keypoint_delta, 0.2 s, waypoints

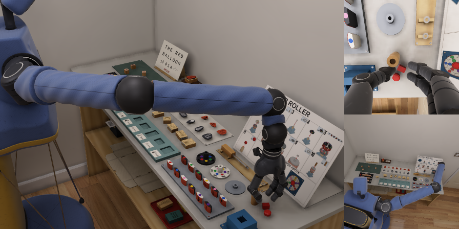R 322 1016 1130, 0 100 0, 91 0 42, 28, tips 0 -26 177, 15 24 178, -15 24 178. Base. Camera 1065, 0 52 85, 100 0 0

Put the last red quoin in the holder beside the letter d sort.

R500506500495499499503499503t500500500i500499500m500500500 B500500500
